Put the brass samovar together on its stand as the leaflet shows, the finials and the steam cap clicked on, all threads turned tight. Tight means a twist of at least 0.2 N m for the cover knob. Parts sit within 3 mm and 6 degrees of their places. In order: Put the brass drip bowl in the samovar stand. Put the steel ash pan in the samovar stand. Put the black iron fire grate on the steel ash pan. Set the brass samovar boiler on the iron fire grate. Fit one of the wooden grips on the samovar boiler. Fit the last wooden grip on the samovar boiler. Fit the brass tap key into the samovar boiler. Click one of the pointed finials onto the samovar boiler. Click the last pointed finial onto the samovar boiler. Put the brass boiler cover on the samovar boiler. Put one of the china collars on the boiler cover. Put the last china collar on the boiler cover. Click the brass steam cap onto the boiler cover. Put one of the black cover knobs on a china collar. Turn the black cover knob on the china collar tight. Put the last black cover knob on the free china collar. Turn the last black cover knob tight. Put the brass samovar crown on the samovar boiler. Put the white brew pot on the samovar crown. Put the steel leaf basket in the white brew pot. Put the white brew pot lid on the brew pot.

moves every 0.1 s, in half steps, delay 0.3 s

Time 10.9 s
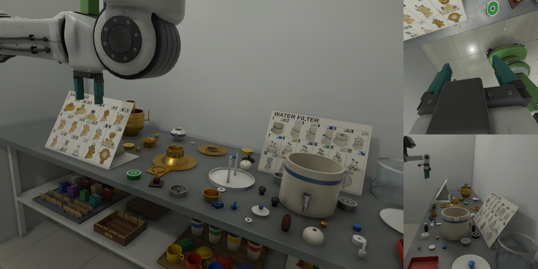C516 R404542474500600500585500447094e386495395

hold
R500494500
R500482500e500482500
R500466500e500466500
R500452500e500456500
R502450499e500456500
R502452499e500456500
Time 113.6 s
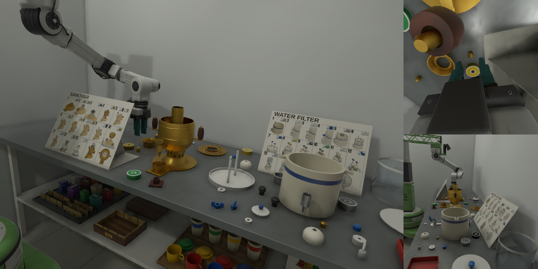C516 R434595548500600500453499412037e375519603

Re503498501
hold
hold
R490508507
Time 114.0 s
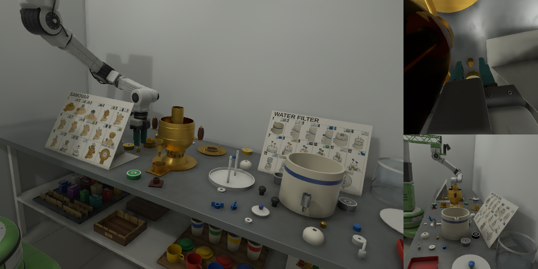C516 R434605547500600500453500412037e373525600

R481520515
R485532513
R495538506
R498534501
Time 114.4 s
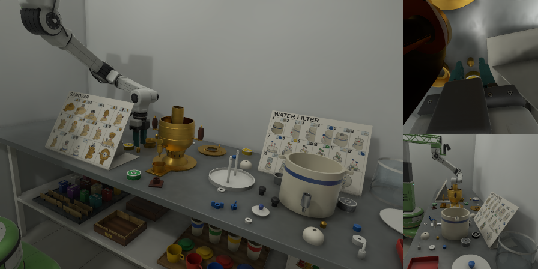C516 R433607549500600500453500412037e373525600

R499522498
R500512500
hold
hold
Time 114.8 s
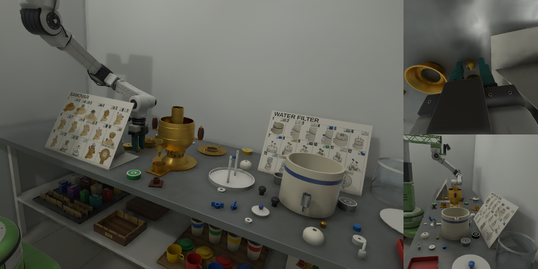C516 R432614550500600500453500412037e370528599

R500498500500500500463
hold
hold
hold
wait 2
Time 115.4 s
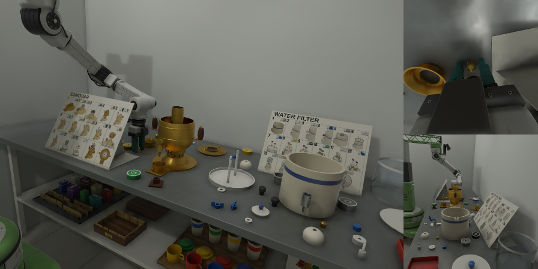C516 R432615550500600500453500412037e370529599

hold
hold
R499480498
R499460498
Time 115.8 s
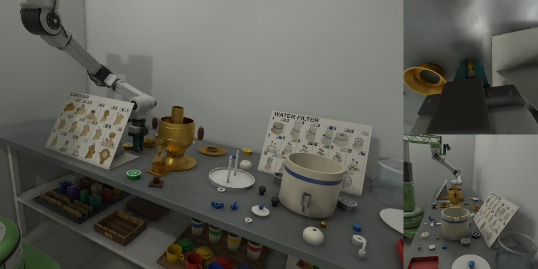C516 R432615550500600500453500412019e370529599

R502440499500498500500e505472518
R504430499500492500500e508468519
R503432498500480500500
R503438498500468500500
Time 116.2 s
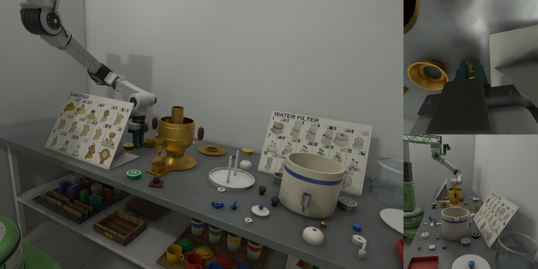C516 R431609550500600500453500412019e370527600

R505444497501464502500
R507444495501462502500
R508446494500462500500
R507446495500462500500
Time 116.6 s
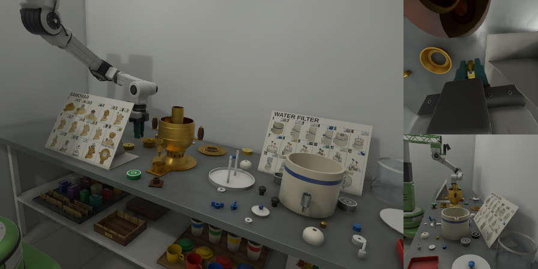C516 R432595549501600500469500405019e371522603

R507444495500460500500e508490502
R507444495500460500500e511488502
R508444497500462500500
R508446497500462500500
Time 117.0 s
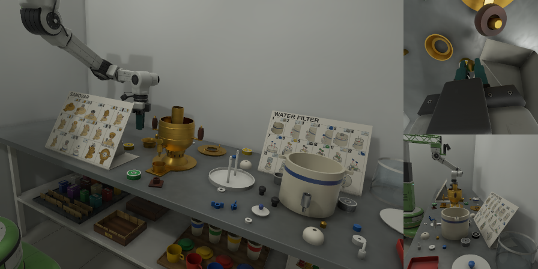C516 R434583548500600500497500400019e371522603

R507444495500462500500
R508446494500462500500e521474505
R513448494500462500500e530460508
R518452490498462501500e533464502
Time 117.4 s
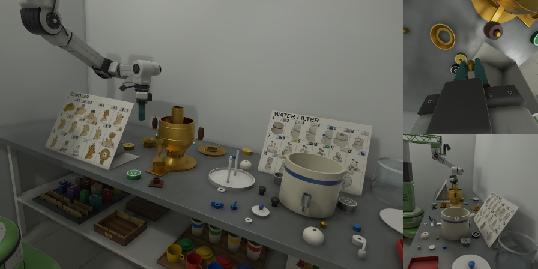C516 R435571548500600500525500403019e374520603

R528460484498462501500e539462497
R538466481500462500500e546462490
R543474478500460500500e545478481
R545480477500460500500
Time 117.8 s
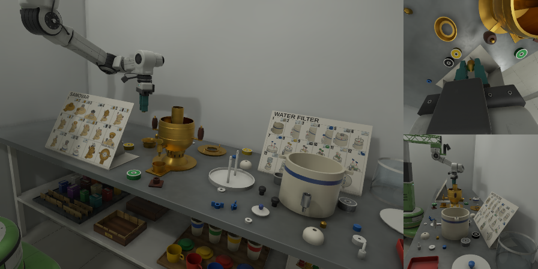C516 R439561546500600500552500414019e379514604

R543490478500462500500
R537500480500464500500
R524516486499466498500
R513524494501470497500
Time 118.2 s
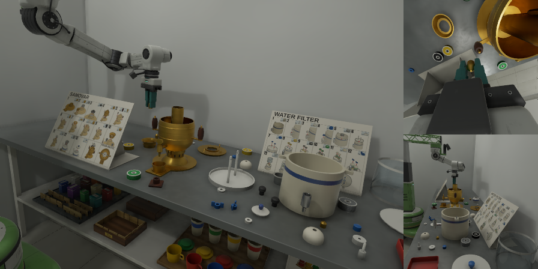C516 R448556541500600500574500433019e389508600

R503518498502482499500
R502506499500494500500
hold
hold
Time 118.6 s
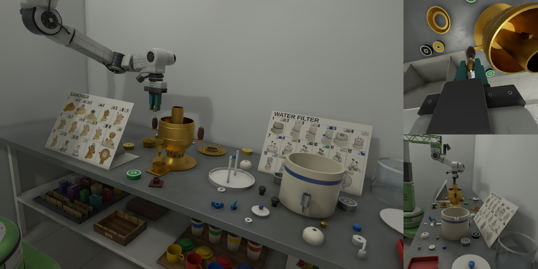C516 R452559539500600500588500452019e393511595

R497506499
R497514499
R498518501
R501516502e498500501
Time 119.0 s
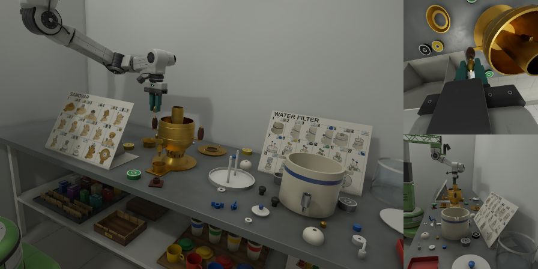C516 R453560539500600500588500453019e393512595

R500512500
R500508500
R500508500
R500506500
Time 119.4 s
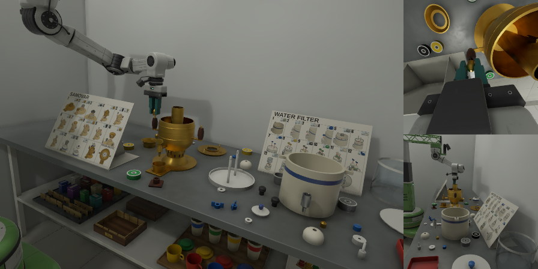C516 R452563539500600500588500453019e392513595

R500508500
R500510500
hold
R499502498
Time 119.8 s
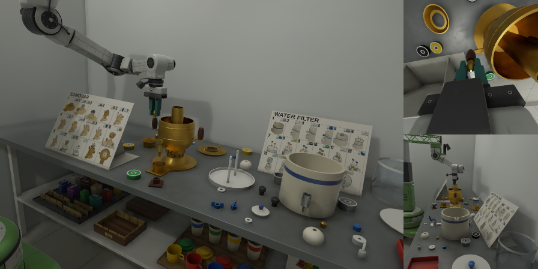C516 R452565539500600500588500453019e392514595

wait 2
R500506500
R502510499
R503512498
R505516497
R507518495
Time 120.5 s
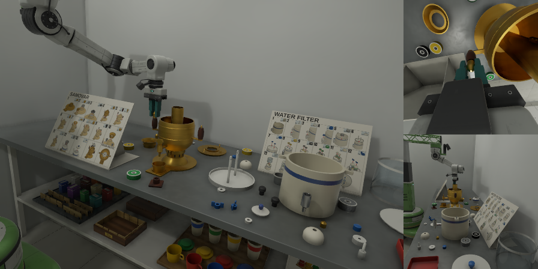C516 R452566539500600500588500453019e391514595

R507520495
hold
hold
R502508496
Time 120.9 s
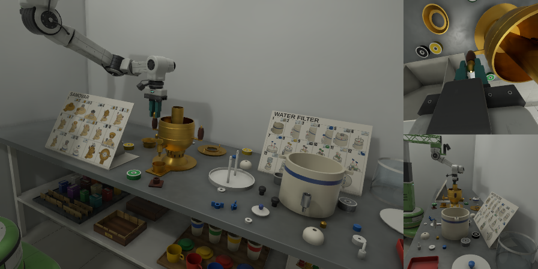C516 R453567539500600500588500453020e392515594

R500502500
R498496501
R498490501
hold
hold
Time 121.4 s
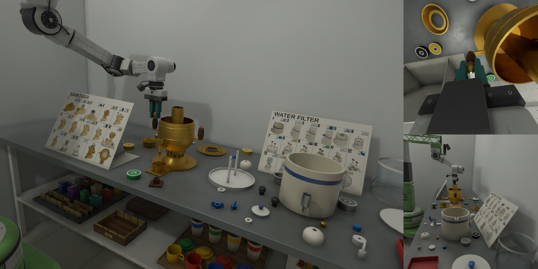C516 R453568539500600500588500453019e392515594

R498494501
hold
R498494501500500500509
hold
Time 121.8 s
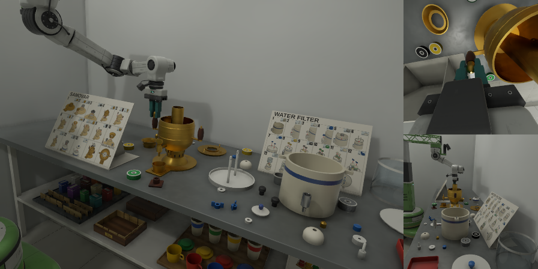C516 R453567539500600500588500453019e392515594

hold
hold
R498494501500500500509
R499494498
R499492498
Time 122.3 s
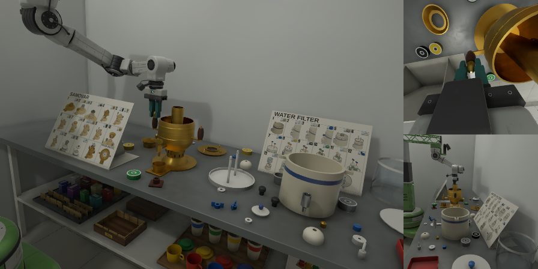C516 R453567539500600500588500453021e391515594

R499492498
R500492500
hold
hold
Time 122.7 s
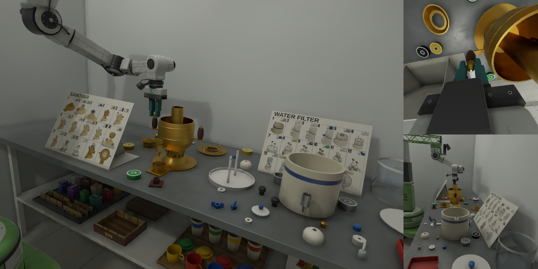C516 R452566539500600500588500453021e391515595

hold
R500498500500500500510
R500498500500500500509
hold
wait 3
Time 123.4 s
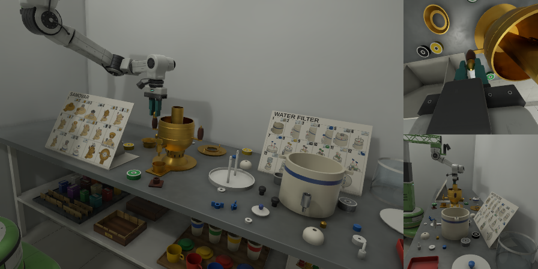C516 R452565539500600500588500453020e391514595

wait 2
R499480498
R498460501502500499508
R498448508e507466514
R499450520500500500500e503454525
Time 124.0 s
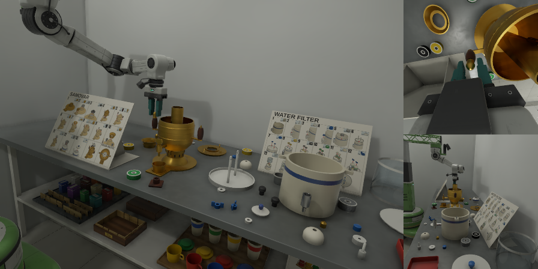C516 R453565539500600500588500453029e392514595

R497466546e487456533
R494490569e465470541
R493520582
R493544585
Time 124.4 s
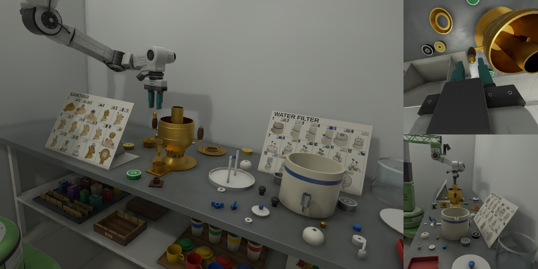C516 R452556541501600500588500453037e393508598

R493556585
R493560585
R493562585
R493562585
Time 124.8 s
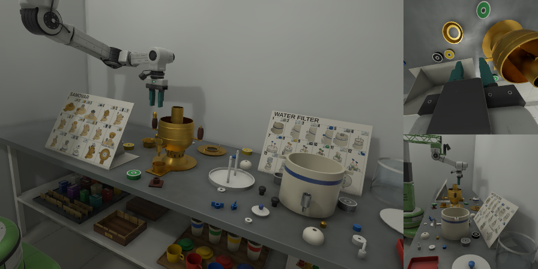C516 R451559557500600500588500453037e384506605

R493560585
R492558583
R493560585
R493560585
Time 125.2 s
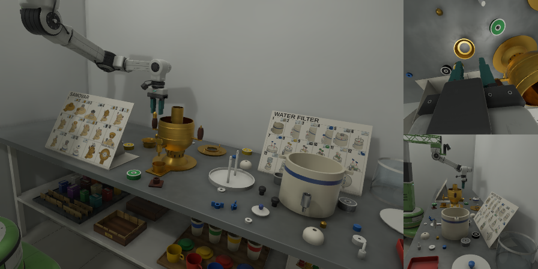C516 R450572576500600500588500453037e373511608

R493560585
R493560582
R494564572
R495566559e505516489
